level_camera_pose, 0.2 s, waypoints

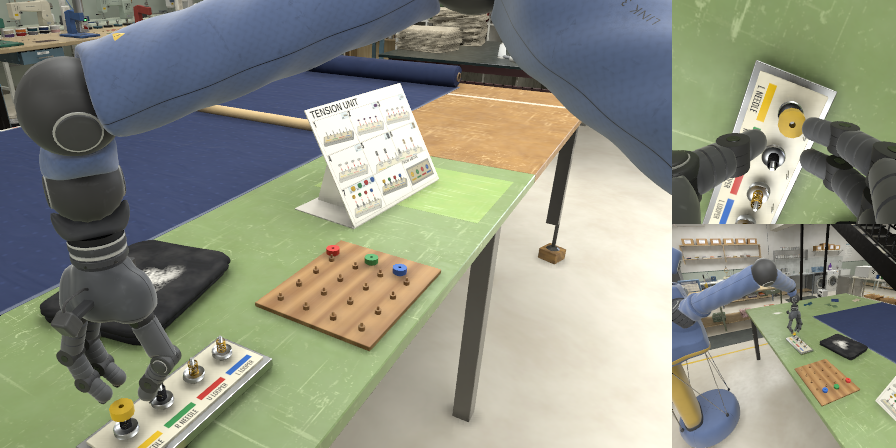R -259 470 527, 1 100 0, -97 1 24, 30, tips 0 -27 176, 15 25 177, -15 26 178. Base. Camera 1422, 0 43 90, 100 0 0
R435618382501600500403501524030t500500500i500500500m500500500 B500500500

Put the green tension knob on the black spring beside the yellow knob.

R448615400501600500400501499029
